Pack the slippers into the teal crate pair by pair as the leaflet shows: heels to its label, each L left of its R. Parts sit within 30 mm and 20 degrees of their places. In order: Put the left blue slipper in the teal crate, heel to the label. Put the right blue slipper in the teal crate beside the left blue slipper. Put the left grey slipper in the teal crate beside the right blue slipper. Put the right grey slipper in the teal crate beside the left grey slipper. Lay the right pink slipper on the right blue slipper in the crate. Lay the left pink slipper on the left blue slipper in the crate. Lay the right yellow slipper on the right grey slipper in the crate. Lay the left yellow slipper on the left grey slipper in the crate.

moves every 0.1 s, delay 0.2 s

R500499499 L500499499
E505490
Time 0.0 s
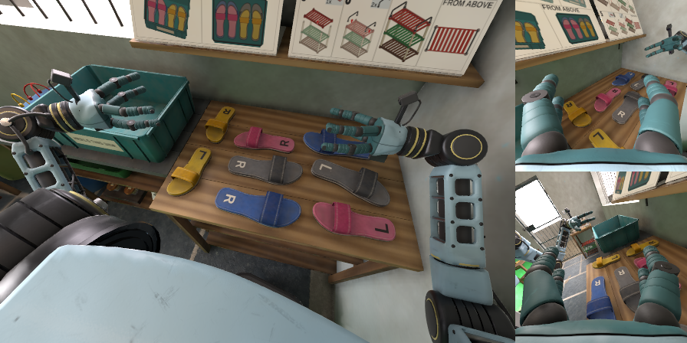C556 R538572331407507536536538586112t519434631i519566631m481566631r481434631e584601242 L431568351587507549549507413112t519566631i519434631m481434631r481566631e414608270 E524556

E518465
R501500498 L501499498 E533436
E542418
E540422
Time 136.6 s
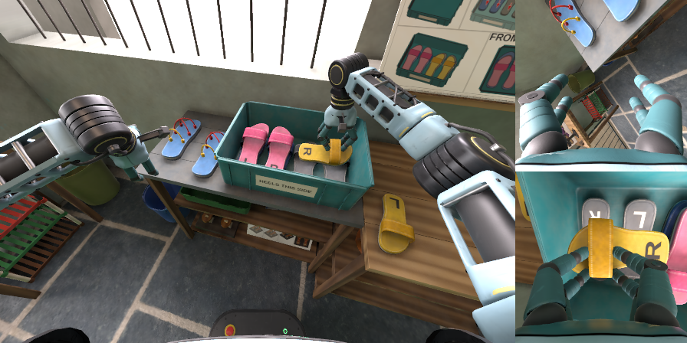C550 R560603368516598493403517516027t518478630i519522630m481521630r481478630e578557300 L421587339470581551540559430090t519553631i519447631m481448631r481553631e378561267 E500550

R505514508495459491500
R506513507495459490500e497500501
R507513507494460490500
R508512506493460490500
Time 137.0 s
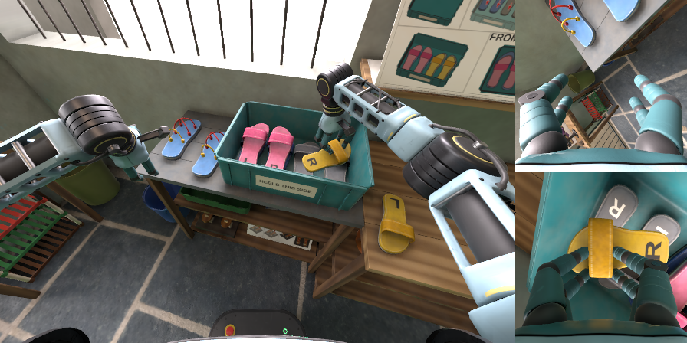C550 R562608372530596499410527467027t518478630i519522630m481521630r481478630e575557301 L421587339470581551540559430090t519553631i519447631m481448631r481553631e378561267 E500550

R508512506491460490500
R509511506490461490500
R509511507489463491500
R508513506490470494500
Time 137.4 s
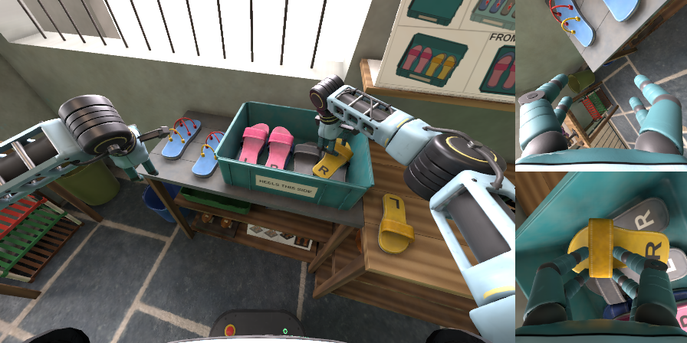C550 R564613375540591507440532426027t518478630i519522630m481521630r481478630e575557301 L421587339470581551540559430090t519553631i519447631m481448631r481553631e378561267 E500550

R507515504492478498500
R505516502495487500500
R503515500
R502510499
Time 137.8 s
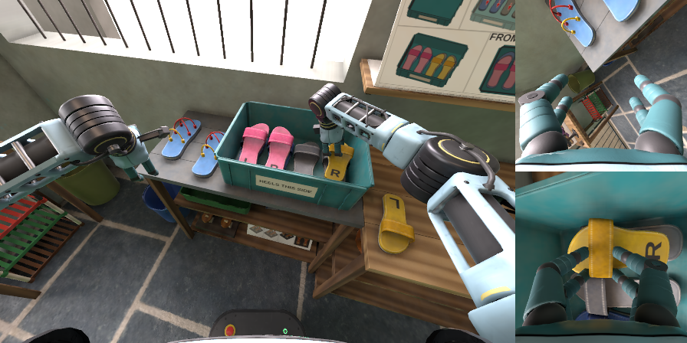C550 R567618377542590511471525408027t518478630i519522630m481521630r481478630e574559301 L421587339470581551540559430090t519553631i519447631m481448631r481553631e378561267 E500550

hold
hold
hold
hold
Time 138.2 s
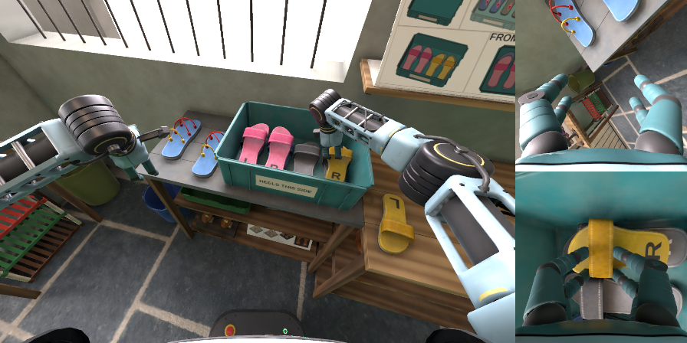C550 R568621378542590511474524406027t518478630i519522630m481521630r481478630e574561301 L421587339470581551540559430090t519553631i519447631m481448631r481553631e378561267 E500550

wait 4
R501498498t500503500i500495499m500495499r500505499
Rt500499500i500501500m500501500r500499500
R501497498t500498500i500502500m500502500r500498500
R500497498t500496500i500504500m500504500r500496500
R500497499t500489500i500510500m500511500r500489500
R500496499t500477501i500523501m500523501r500477501
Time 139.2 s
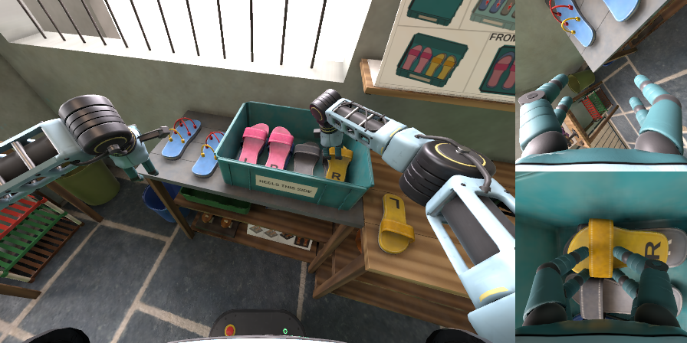C550 R568621378542590511474524407031t518477630i519524630m481523630r481477630e574561301 L421587339470581551540559430090t519553631i519447631m481448631r481553631e378561267 E500550

R498490497t500476501i500524501m500525501r500476501
R497482495502501500500
R500473491508505500500
R504467486515510501500
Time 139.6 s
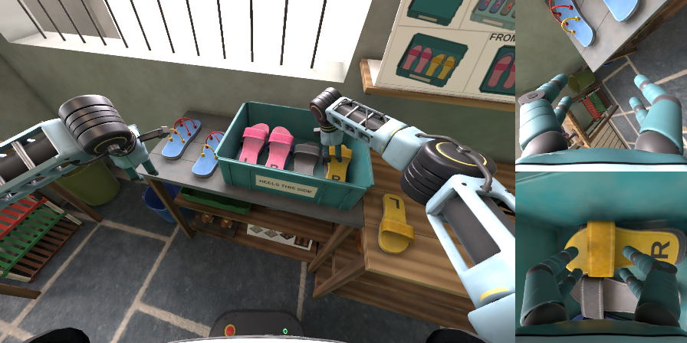C550 R567620377542590511474524406068t518457632i519541631m481541632r481459631e574560301 L421587339470581551540559430090t519553631i519447631m481448631r481553631e378561267 E500550

R510466480521517503500i500502500
R515468476524522506500
R519471474526525509500
R521474474527526511500
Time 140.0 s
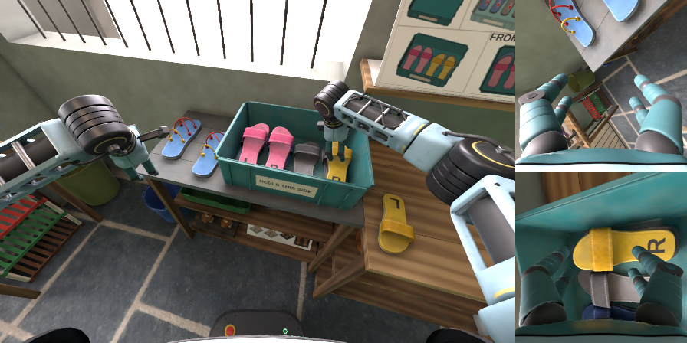C550 R568609374543588520464537414084t518450631i519550631m481550631r481450631e585557297 L421587339470581551540559430090t519553631i519447631m481448631r481553631e378561267 E500550

R522477474526527514500
R522479473525528516500
R522481473524529519500
R522484473522530520500
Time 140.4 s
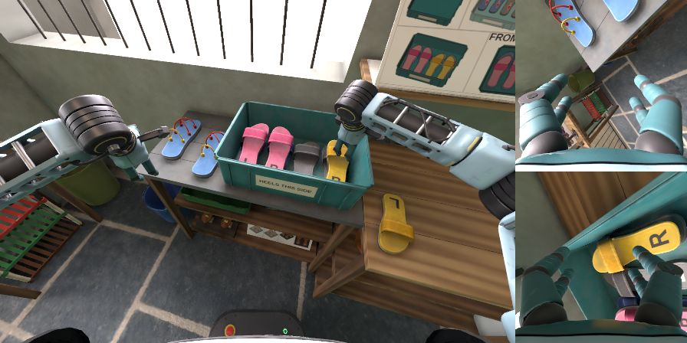C550 R574600366541584536437554444085t518450631i519550631m481550631r481450631e601557287 L421587339470581551540559430090t519553631i519447631m481448631r481553631e378561267 E500550

R522487474520530523500
R522490474518530524500
R522493474516531526500
R521496474513531527500
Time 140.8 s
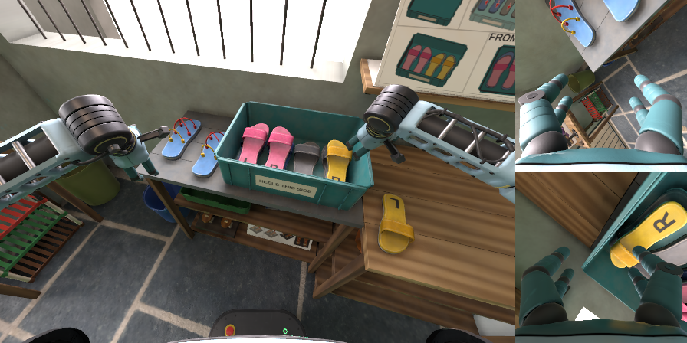C550 R581595358536581545415549480085t518450631i519550631m481550631r481450631e612557274 L421587339470581551540559430090t519553631i519447631m481448631r481553631e378561268 E500550

R520499474510532529500
R520503474508532530500
R520506474505532530500
R519508473503532530500
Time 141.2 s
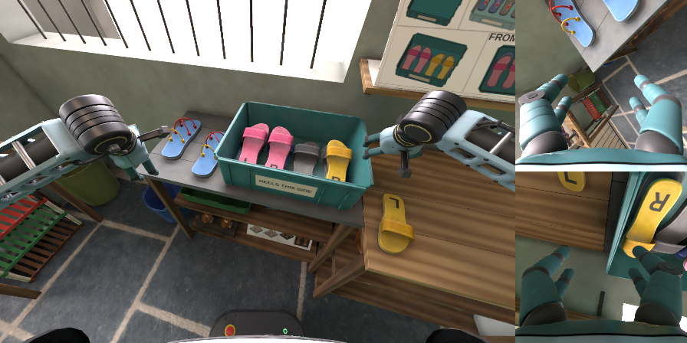C550 R588592350528582549404520521085t518450631i519551631m481550631r481450631e620555261 L421587340470581551540559430090t519553631i519447631m481448631r481553631e378561268 E500550

R519510473500533530500
R518514471498533530500
R518516471496533530500
R518518470493533529500
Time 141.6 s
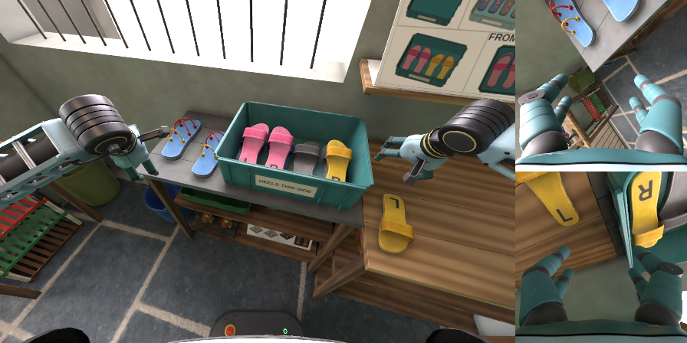C550 R595595339515588545423481561085t518450631i519551631m481550631r481450631e624551247 L421587340470581551540559430090t519553631i519447631m481448631r481553631e378561268 E500550

R518521469491533529500
R518523468489533528500
R518525467487533527500e499494480
R518526466485532525500e499498482
